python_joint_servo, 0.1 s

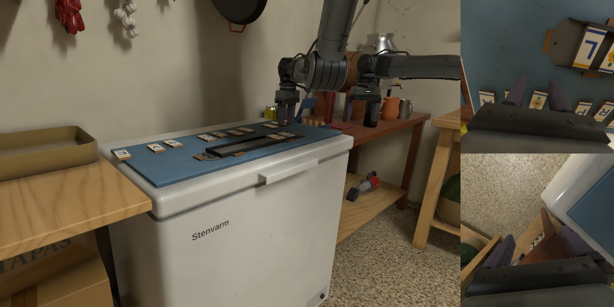R joints 14 -7 -29 80 6 -96 24, 463 -15 64, 0 0 -100, 0 100 0, 94. L joints 6 3 -2 90 25 -97 17, 460 286 51, -1 0 -100, -64 77 0, 45. Torso joints 594. Base. Camera -629 492 271, 95 2 -31, 2 -100 0
right.servo_j([0.238, -0.123, -0.512, 1.402, 0.105, -1.669, 0.421])
right.gripper.move(0.094)
left.servo_j([0.102, 0.048, -0.027, 1.571, 0.431, -1.688, 0.293])
left.gripper.move(0.045)
torso.move(0.594)
base.move(0.000, 0.000, 0.000)

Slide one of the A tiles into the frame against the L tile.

right.servo_j([0.238, -0.124, -0.511, 1.401, 0.105, -1.670, 0.420])
left.servo_j([0.245, 0.026, -0.027, 1.394, 0.413, -1.646, 0.305])
